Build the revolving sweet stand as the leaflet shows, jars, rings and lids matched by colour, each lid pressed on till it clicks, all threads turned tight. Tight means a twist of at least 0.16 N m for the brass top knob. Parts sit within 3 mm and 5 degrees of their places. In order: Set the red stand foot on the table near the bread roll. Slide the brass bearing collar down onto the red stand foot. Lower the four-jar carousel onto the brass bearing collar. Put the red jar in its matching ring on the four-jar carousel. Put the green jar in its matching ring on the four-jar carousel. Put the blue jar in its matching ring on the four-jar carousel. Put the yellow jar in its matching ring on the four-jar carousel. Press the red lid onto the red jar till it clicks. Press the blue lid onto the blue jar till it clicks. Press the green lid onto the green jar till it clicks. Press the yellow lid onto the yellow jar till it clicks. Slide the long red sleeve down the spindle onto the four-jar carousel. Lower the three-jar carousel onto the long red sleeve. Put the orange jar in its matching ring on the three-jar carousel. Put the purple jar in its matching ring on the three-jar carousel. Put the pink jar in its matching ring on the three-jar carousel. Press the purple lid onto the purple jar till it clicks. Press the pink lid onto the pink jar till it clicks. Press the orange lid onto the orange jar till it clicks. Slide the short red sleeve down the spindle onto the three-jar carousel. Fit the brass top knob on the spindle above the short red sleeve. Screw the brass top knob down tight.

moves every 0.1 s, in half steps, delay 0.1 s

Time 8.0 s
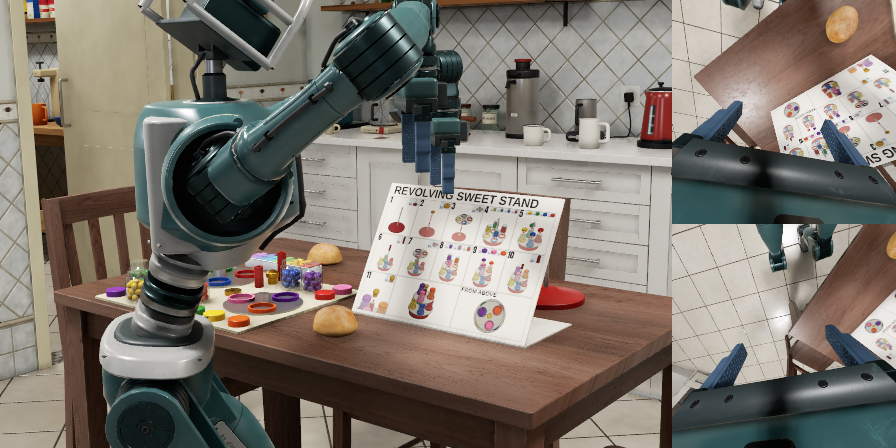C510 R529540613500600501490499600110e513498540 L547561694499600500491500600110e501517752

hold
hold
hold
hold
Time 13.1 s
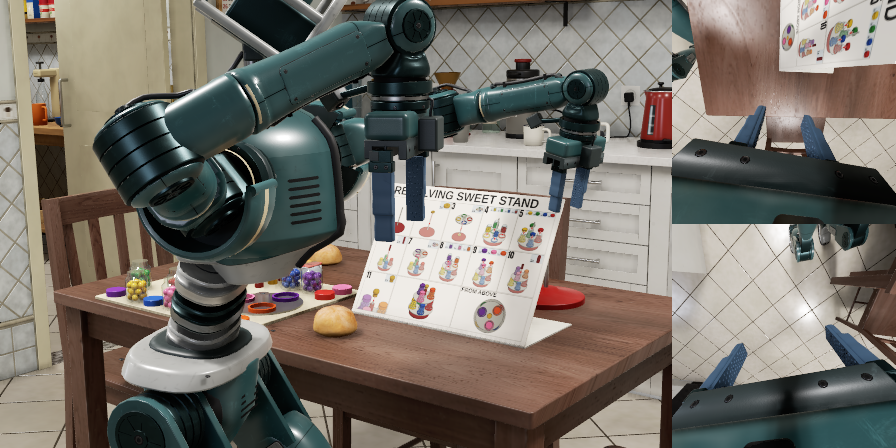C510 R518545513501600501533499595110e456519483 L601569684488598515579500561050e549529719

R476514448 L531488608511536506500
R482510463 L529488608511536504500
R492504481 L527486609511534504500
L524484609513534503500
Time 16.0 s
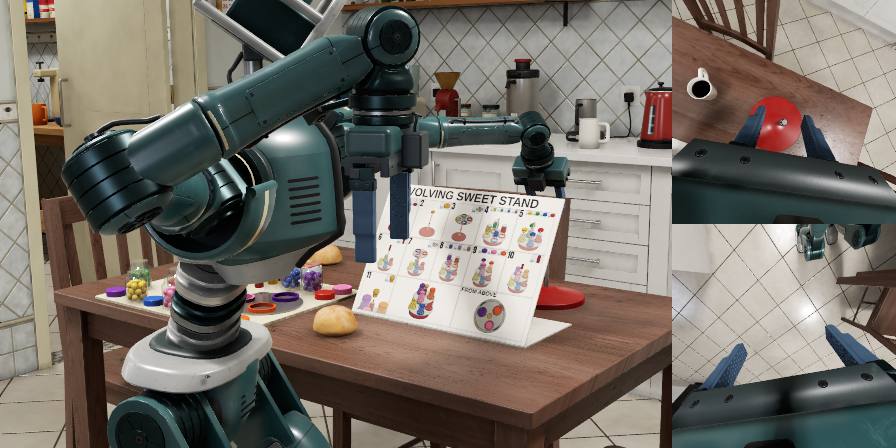C510 R513548503500600501533499595110e449526481 L613588780526584548588500453050e526540736

L500528500
L500514500
L500504500
hold
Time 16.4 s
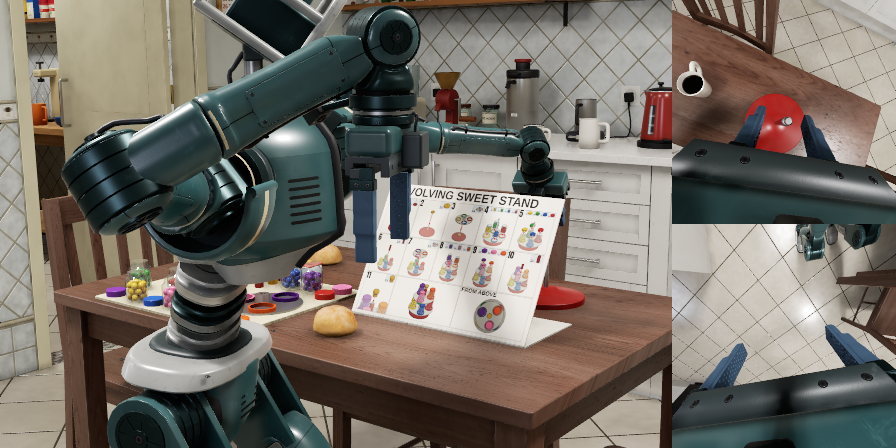C510 R513548503500600501533499595110e449526481 L613594780526584548588500453050e527540736

L500500500500500500460
L500500500500500500460
L500500500500500500460
L500500500500500500460
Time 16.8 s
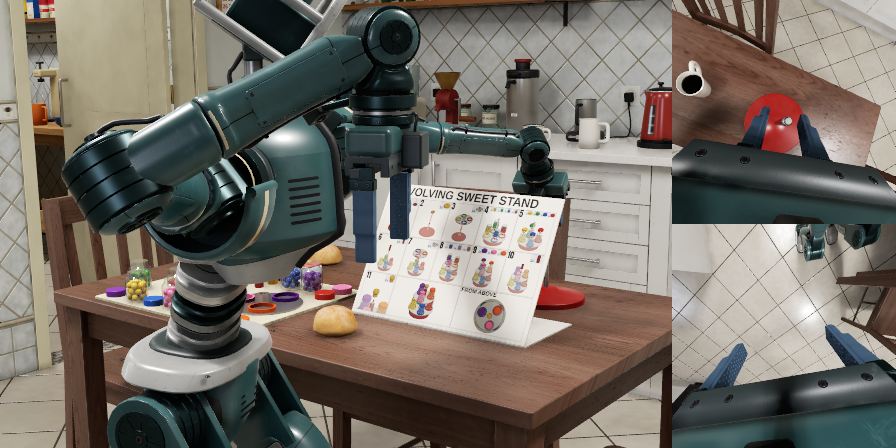C510 R513548503500600501533499595110e449526481 L613595780526584548588500453035e527540736

hold
hold
hold
hold
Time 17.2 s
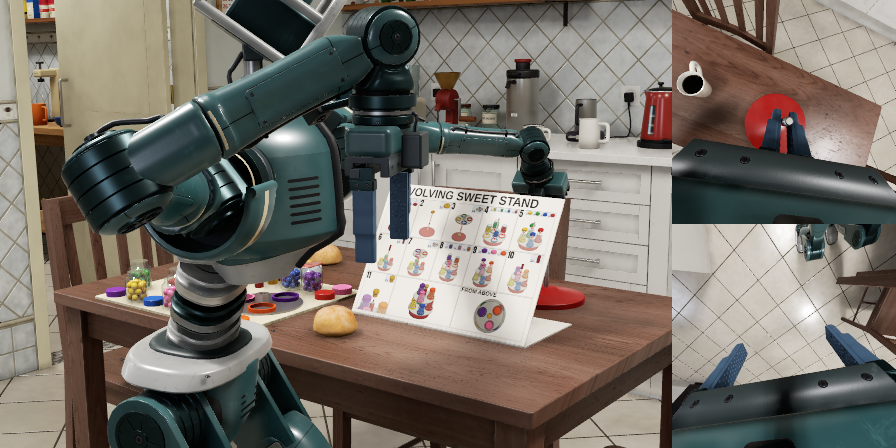C510 R513548503500600501533499595110e449526481 L613595780526584548588500453010e527540736

L502498500
L502484500
L502466500
L502440498
L503414493
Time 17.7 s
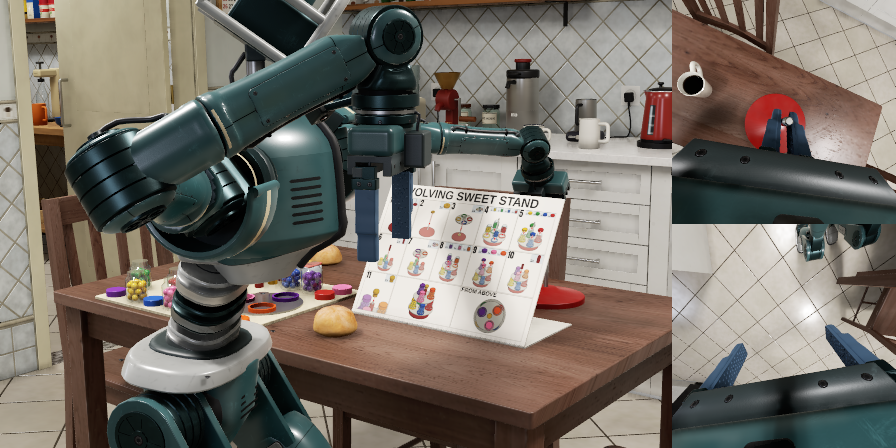C510 R514547503499600500533500594110e449526481 L613594781524585547588501453010e526541736

L515404476503504493500
L527398455503506493500
L545412435501510494500e523480485
L557424420501514494500e539474479
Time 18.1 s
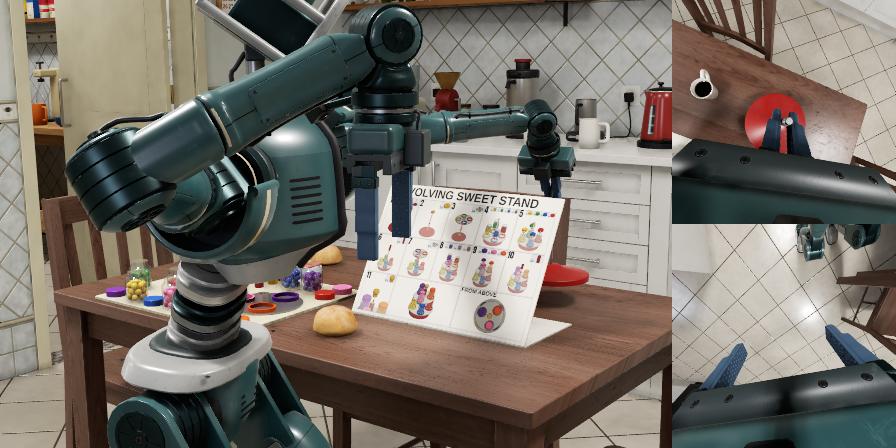C510 R514547503500600500533500595110e449526481 L616579776524585547587502451010e529539735

L563438415503516493500e542472475
L562444415503516495500e541470471
L557450414503514497500
L552452409502514498500
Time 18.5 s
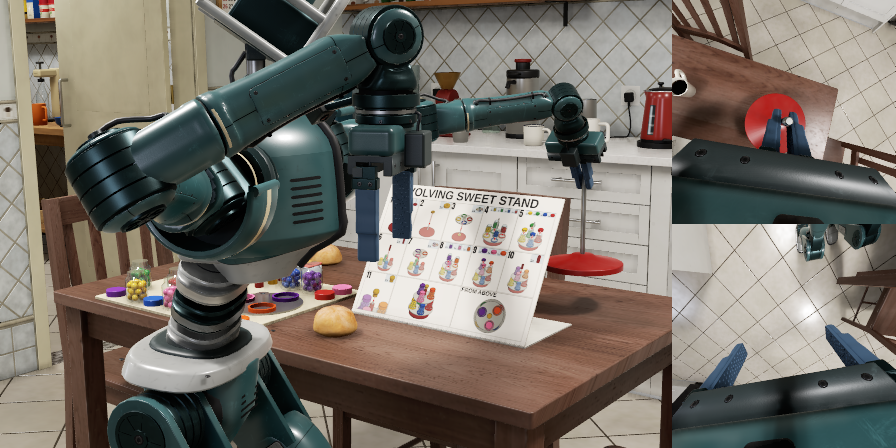C510 R514548503499600500533500594110e449526481 L630571760531584544581500442010e537533730

R495502495 L549458404502516498500
L544462401501518496500
L538468402501516496500
L531470399502516498500
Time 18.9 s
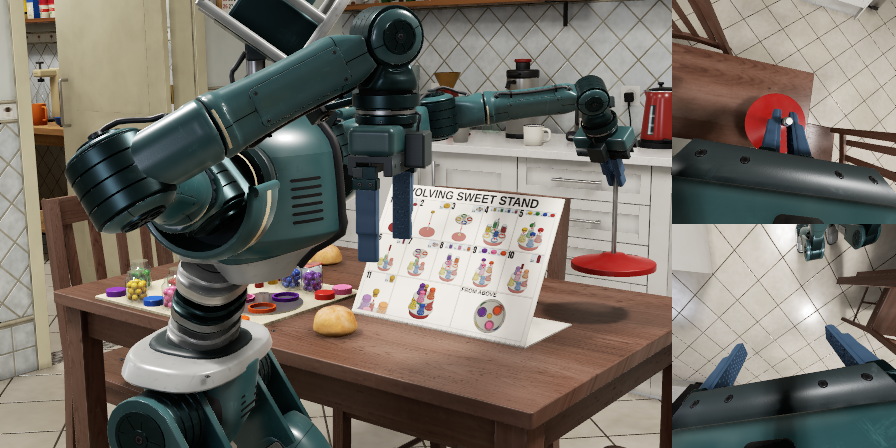C510 R514548503500600500533500595110e449526481 L641568741536584540574500433010e546530722

L520474395502516498500e523484475
L508474394502516498500e517486482
L494474395502514498500e506488490
L480474396502514498500e505488495
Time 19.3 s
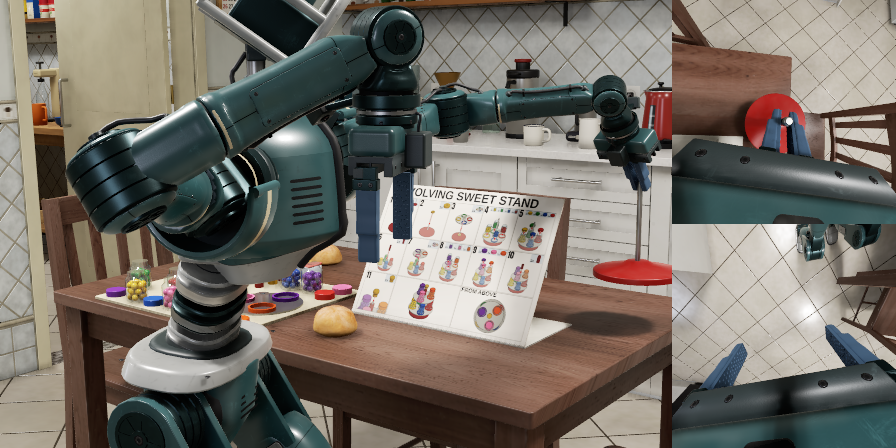C510 R514548503500600500533500595110e449526481 L647567720541584536566500425010e551528717

L466476399500512498500e495492503
L458476401502512498500e497492503
L451476404502512498500e497492503
L445476407500512498500e493494506
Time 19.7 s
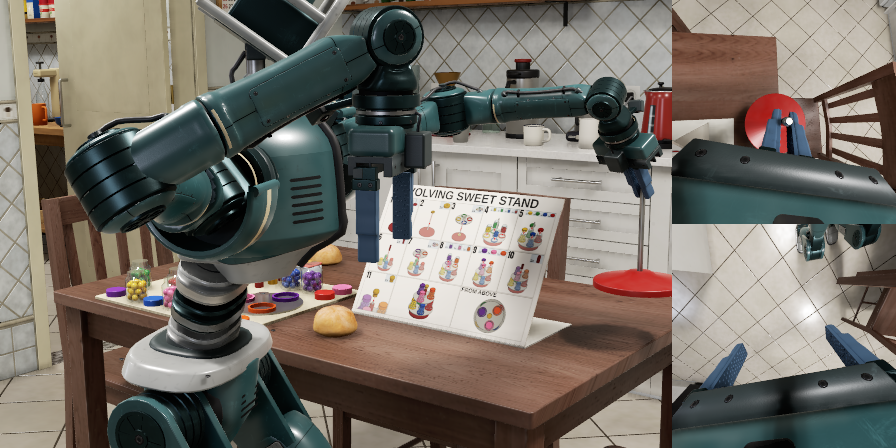C510 R514548503500600500533500595110e448526481 L641567699543584532559501419010e551527717

L438478413500512498500e493492506
L435478416501512496500e495490503
L431478419501510496500e496490501
L429478419501510496500e500492498
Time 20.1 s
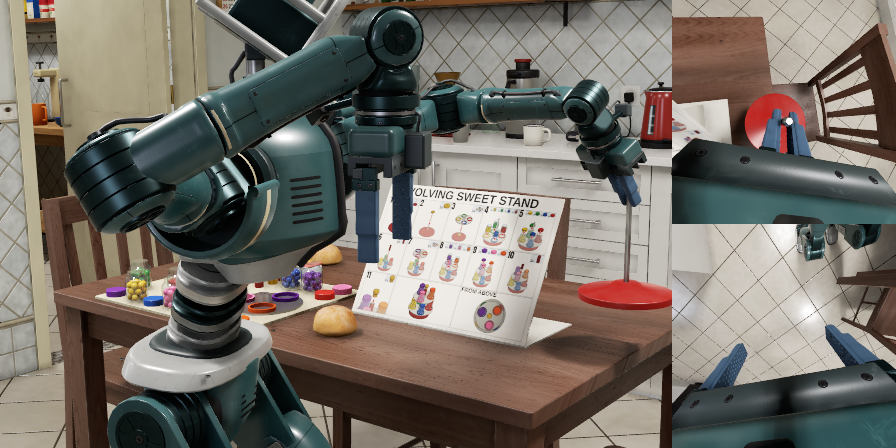C510 R514548503499600501533500595110e448526481 L629568681546584528552500414010e550526718

L429478419500512498500e505492493
L431478419500512498500e508486488
L431480419499512496500e510480481
L429482419501512496500e515482476
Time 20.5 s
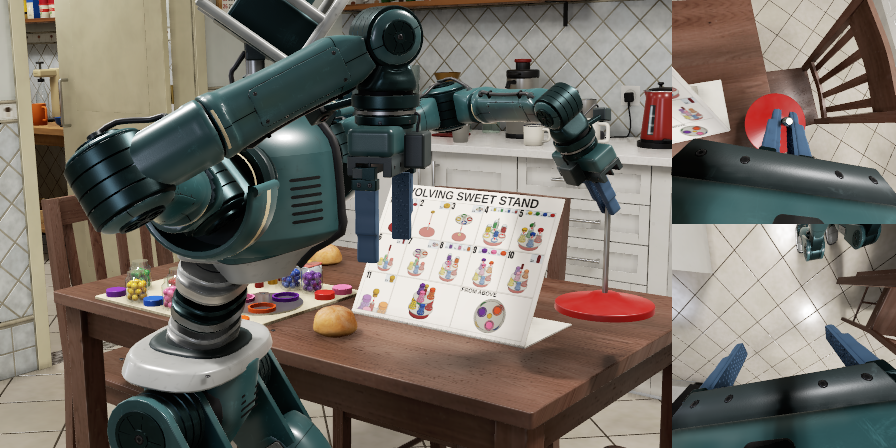C510 R514548503500600501533500595110e448526481 L615568664548584524544500410010e551525716

L430480421502510498500e520482469
L430482421500510498500e522478460
L431482419500512498500e522474458
L431480419499512496500e524476452
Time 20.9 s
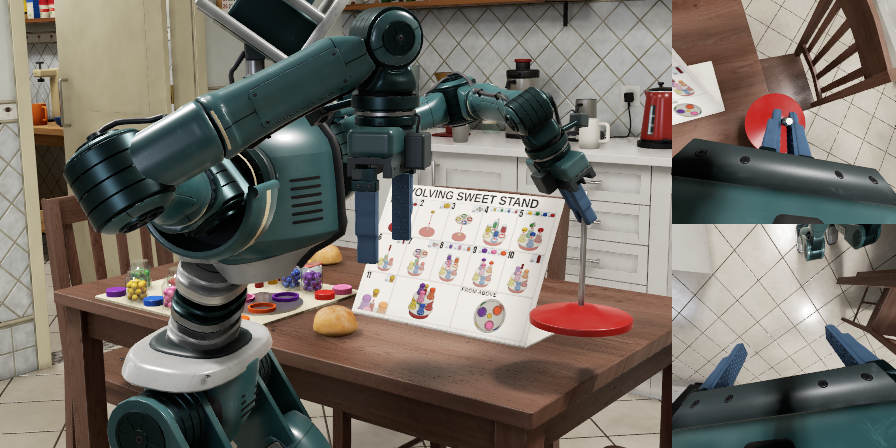C510 R514548503500600501533500595110e448526481 L601569648550584520537501407010e555522710

L432480423501512496500e525476446
L435484428502512498500e523476444
L449484443500508498500e516480452
L463482461500506498500e511484465
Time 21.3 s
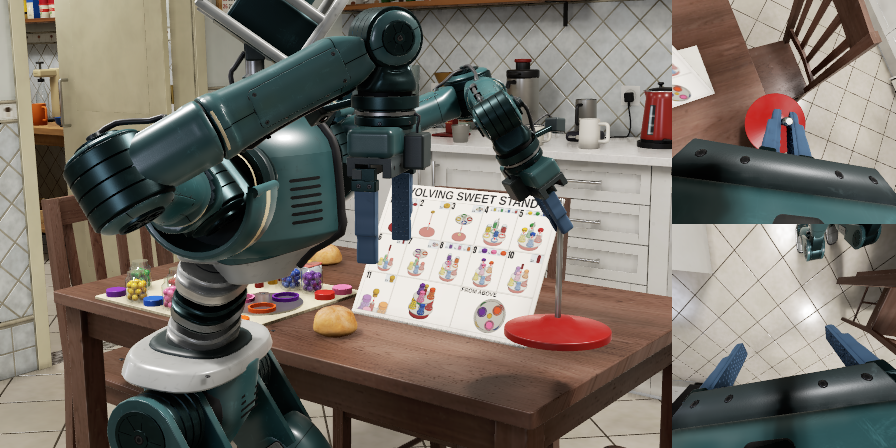C510 R513548502500600501533500594110e448526481 L588569632551584516529500404010e560518699

L482480481e504486481
Le500490492
L496480501e498492498
L496480499e498492498
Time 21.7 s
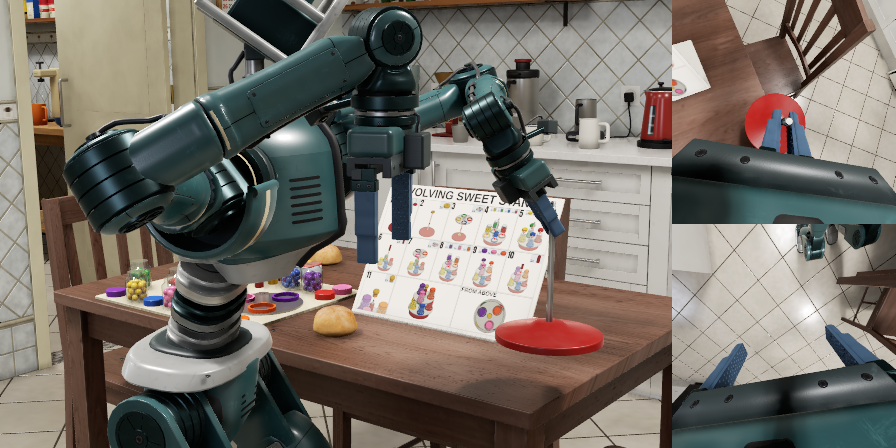C510 R513548502500600501533500595110e448526481 L585569628552584515527501404010e562517694

Le498494500
Le498492500
B499500501
B497501506
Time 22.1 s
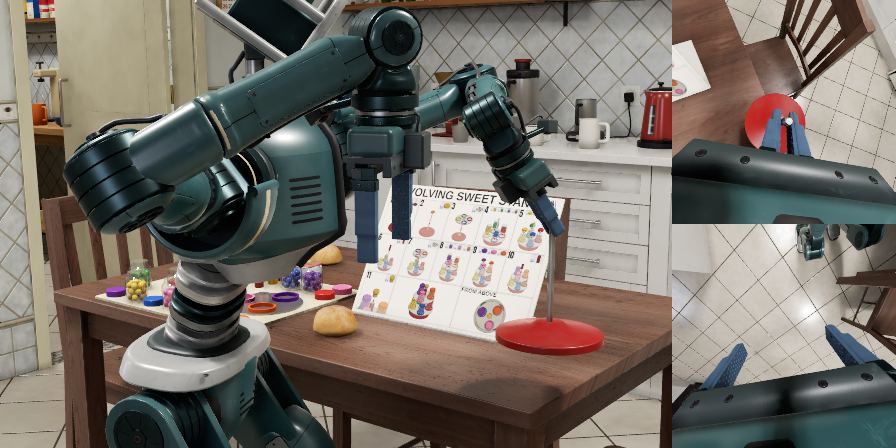C510 R513548502500600501533500595110e448526481 L585569628552584515527500404010e562517694

B492502517
B486503530
B480504542
B475504552
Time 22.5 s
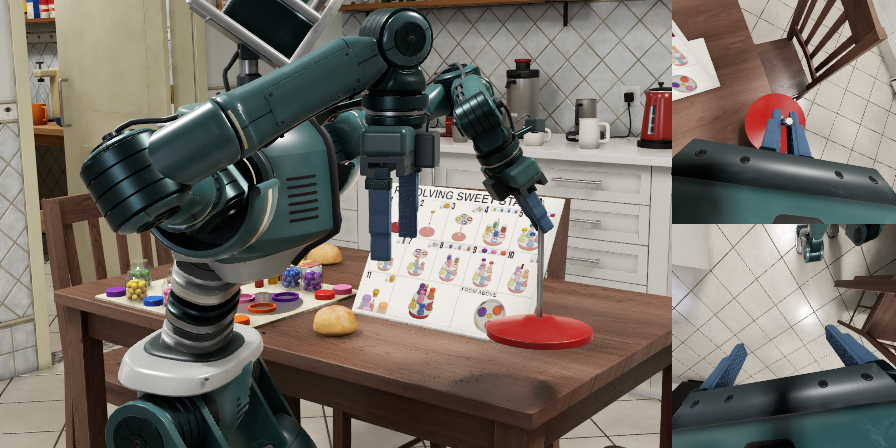C510 R517548508499600501527499596110e452526483 L581569638551584517533499406010e556517701

B470505560
B467505568
B464505574
B463505577
